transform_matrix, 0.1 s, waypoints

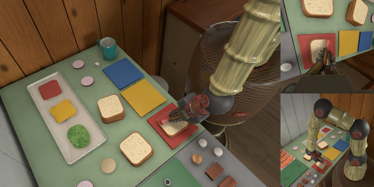R 224 -296 71, -35 -25 -90, -74 -52 43, 3. Base. Camera 616 -441 759, -59 2 -80, 3 100 0
matrix: 0.574 -0.742 -0.346 0.224 -0.819 -0.516 -0.251 -0.296 0.008 0.428 -0.904 0.071; gripper: 0.003
base: 0.000 0.000 0.000

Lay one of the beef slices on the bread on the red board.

matrix: 0.572 -0.747 -0.339 0.235 -0.820 -0.517 -0.245 -0.289 0.008 0.419 -0.908 0.050; gripper: 0.006
base: 0.000 -0.001 0.001
